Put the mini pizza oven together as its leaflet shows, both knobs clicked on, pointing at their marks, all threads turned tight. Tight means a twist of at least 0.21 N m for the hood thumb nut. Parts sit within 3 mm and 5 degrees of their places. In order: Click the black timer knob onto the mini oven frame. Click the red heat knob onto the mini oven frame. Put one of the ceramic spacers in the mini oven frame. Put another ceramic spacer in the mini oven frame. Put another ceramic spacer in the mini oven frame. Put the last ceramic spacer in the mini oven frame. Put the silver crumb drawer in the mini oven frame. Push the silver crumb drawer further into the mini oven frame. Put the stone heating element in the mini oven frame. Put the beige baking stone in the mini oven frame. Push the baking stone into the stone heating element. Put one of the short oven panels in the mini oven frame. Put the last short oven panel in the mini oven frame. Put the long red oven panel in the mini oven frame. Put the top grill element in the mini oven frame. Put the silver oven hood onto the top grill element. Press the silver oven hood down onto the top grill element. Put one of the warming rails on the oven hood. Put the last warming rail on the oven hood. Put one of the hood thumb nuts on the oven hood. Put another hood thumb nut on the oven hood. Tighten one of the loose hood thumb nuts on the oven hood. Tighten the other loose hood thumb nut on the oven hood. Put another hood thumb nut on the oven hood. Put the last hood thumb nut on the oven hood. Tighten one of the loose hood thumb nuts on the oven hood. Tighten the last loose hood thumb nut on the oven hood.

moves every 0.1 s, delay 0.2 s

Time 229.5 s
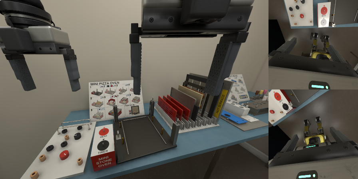C520 R519514288500600500600500496110e584477262 L451520308501600500600499496110e404483257 E502520

hold
R500497500 L500497500
R500491500e500491500 L500491500e500491500
R500483500e500482500 L500483500e500482500
R500476500e500478500 L500476500e500477500
R500474500e499478500 L500474500e501477500
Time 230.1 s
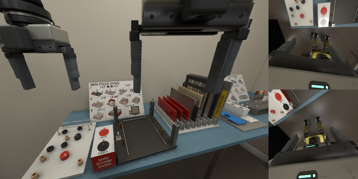C520 R519513289500600500600500496110e583479262 L451519308501600500600499496110e404484257 E502520

R500476500e499478500 L500476500e501478500
R500479500e500479500 L500479500e500479500
R500480500e500479500 L500480500e500479500
R500484500e501480500 L500484500e498480500
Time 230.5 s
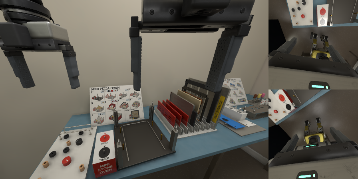C520 R519512289500600500600500496110e583477262 L451518308501600500600499496110e404482257 E502520

R500492500e502486500 L500492500e498487500
hold
hold
hold
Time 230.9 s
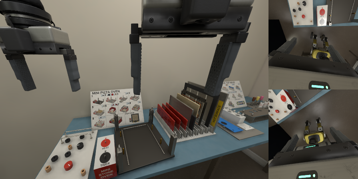C520 R519514289500600500600500496110e584477262 L451520308501600500600499496110e404483257 E502520

hold
hold
E500505
E501513
E502516
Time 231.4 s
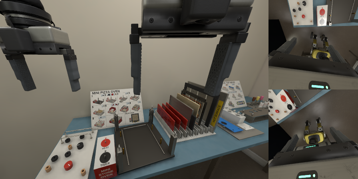C520 R519514289500600500600500496110e584477262 L451520308501600500600499496110e404483257 E502520

hold
hold
hold
hold
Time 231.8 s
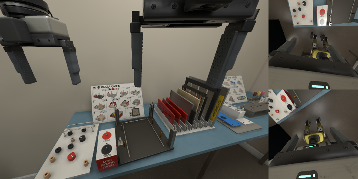C523 R519513289500600500600500495110e584476262 L452519309501600500600499495110e404482257 E502523

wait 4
L499500501501500500500
L497501504502501499500
L495502508503501498500
L493504512505502498500e495503496
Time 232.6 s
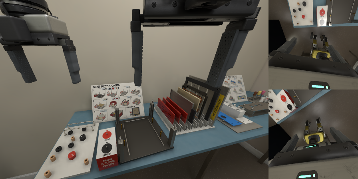C523 R519513289500600500600500495110e584476262 L451519309501600502600499495110e403482257 E502523

L491505516507503497500e494503494
L488505518509503497500e492504493
L485506521510504497500e489506493
L482506524512505497500e488508493
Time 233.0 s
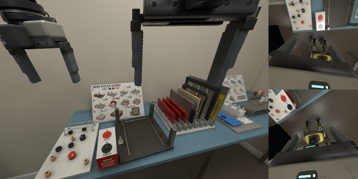C523 R519513289500600500600500495110e584476262 L447521316506599511599495491110e400484255 E502523

L479507527513506498500e487510492
L477508529515507499500e486511492
L474508530516508500500e485513490
L471508531518509501500e484515490
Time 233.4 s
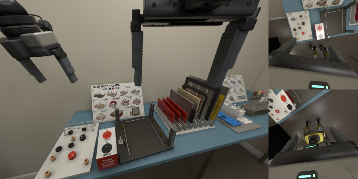C523 R519513289500600500600500495110e584476262 L439524327511595529598495481110e395488252 E502523

L469509532519510502500e483517489
L469511531520512504500e483519489
L469512530521513506500e483521490
L469513529522513509500e482524490
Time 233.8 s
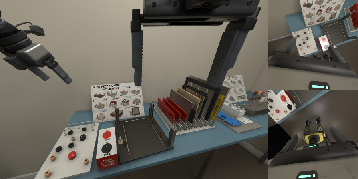C523 R519513289500600500600500495110e584476262 L426528341515584552594505466110e388495248 E502523

L472514527523514511500e483526491
L476515525524516512500e484528491
L481516523525517514500e485529492
L486516520526517517500e486531494
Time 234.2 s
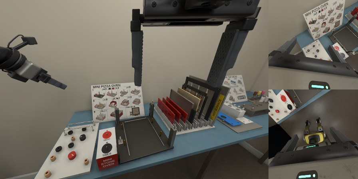C523 R519513289500600500600500495110e584476262 L413535354519561577580536451110e380506244 E502523

L493515517527517519500e487534495
L499512515529517521500e489536497
L503508512532517523500
L508504509534516525500
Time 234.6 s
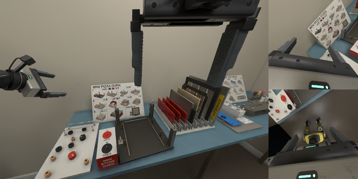C523 R519513289500600500600500495110e584476262 L410541361525536590555571456110e375521243 E502523

L512499506534514526500
L514497503532512526500
L516496501530511525500
L518497500528510525500e500526510
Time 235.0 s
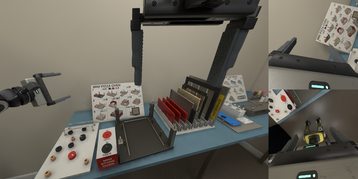C523 R519513289500600500600500495110e584476262 L415541363538502592515598492110e373535244 E502523

L522501498526511526500e502522512
L527504497525512527500e503519515
L532510495523512527500e504517516
L535515493522514527500e504514515
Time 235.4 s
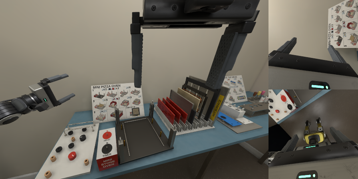C523 R519514289500600500600500495110e584476262 L425542363556484581479592532110e374545249 E502523

L537521490521516528500e505511517
L538527489520517528500e506509519
L537532488519518528500e507508520
L535536486518519529500e507505520
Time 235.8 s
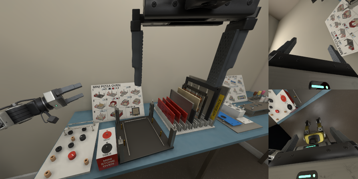C523 R519513289500600500600500495110e584476262 L441550359579488561458563566110e376550256 E502523

L532540485517520530500e508502522
L526543486515520530500e508500521
L520545486514520530500e509500521
L513545487513521529500e509497520
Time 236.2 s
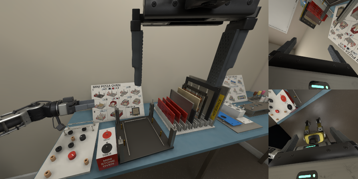C523 R519513289500600500600500495110e584476262 L455566352593514535463524590110e379552265 E502523

L505544489511520529500e509495520
L497543491510519530500e509494519
L491540493509519529500e509492518
L485536496508518528500e509491517
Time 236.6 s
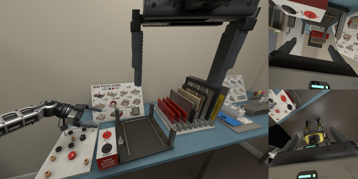C523 R519513289500600500600500495110e584476262 L458586347586549513488495599110e383550273 E502523

L479532499506516528500e509490516
L476526501505515527500e509489515
L473521503505513525500
L471516505504512524500
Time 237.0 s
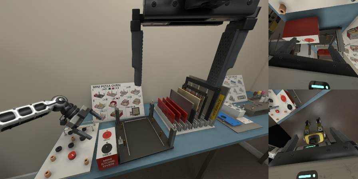C523 R519513289500600500600500495110e584476262 L449600347561579501518485597110e387546280 E502523

L470511505503511523500
L471507507503509521500
L472504507503508519500e506490508
L475501506502507517500e505487507
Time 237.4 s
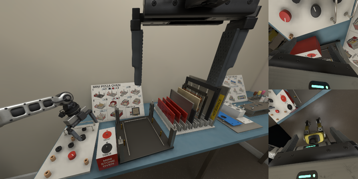C523 R519513289500600500600500495110e584476262 L437605349531595498538489592110e390543285 E502523

L477499506502505515500
L480498506501504513500
L484497505501504510500
L488497503501503508500
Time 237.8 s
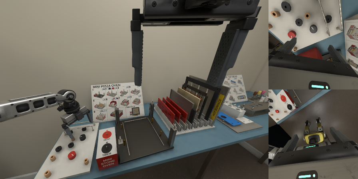C523 R519513289500600500600500495110e584476262 L426605352509600499548497588110e392539287 E502523

L491498502500501505500
L496499502500500503500
hold
hold
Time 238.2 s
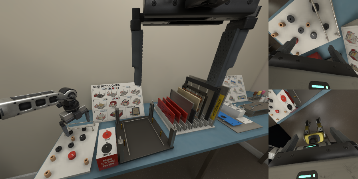C523 R519513289500600500600500495110e584476262 L422604353500600500550500587110e393538288 E502523

R501500500500500500460 L500501499500500500460
R507502502501501500460 L500508499500501500460
R515505505502502500460 L500516500500501500460
R528510511505504501460 L500520500500500500480
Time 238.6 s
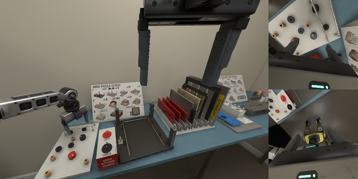C523 R520513289500600501600500494070e585477262 L423605353500600500551500586070e393538288 E502523

R541515515507506502500e537514489 L500519500
R549517516508508502500e542519485 L500512500
R550517517508508501500e541523485
R550518517508507501500e538526485
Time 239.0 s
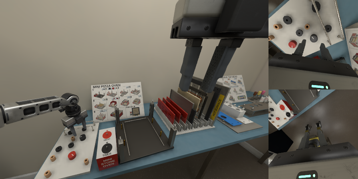C523 R536519294498599510599503486030e599483257 L422613353500600500551500586050e394541289 E502523

R550518518508507501500e536529484
R551517518508508501500e533532483
R551517517508508501500e530534483
R551517517509508501500e527535483
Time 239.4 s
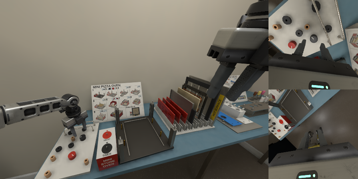C523 R558527302498598522597508476030e615496250 L422613353500600500551500586050e394541289 E502523

R551517518509508501500e525539486
R551517518508508501500e522542488
R551517518508508500500e517539487
R550517517508508500500e513534483
